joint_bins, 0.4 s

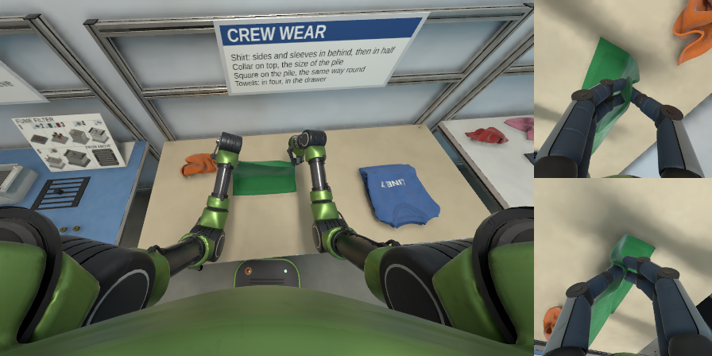R joints -6 17 94 18 -74 153, 617 -134 969, 0 0 -100, -83 -55 -1, 0, tips 0 -8 145, 12 8 146, -12 7 146. L joints -11 13 101 -23 -81 -146, 588 162 984, 0 -1 -100, 90 44 0, 0, tips 0 10 144, 12 -3 146, -12 -2 145. Torso joints 715. Base. Head 0 60. Camera 101 0 1703, 49 0 -87, 0 -100 0

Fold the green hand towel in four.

128 139 95 131 149 121 0 128 128 128 128 128 128 128 128 128 131 138 97 128 148 134 0 128 128 128 128 128 128 128 128 128 128 128 128 128 128 128
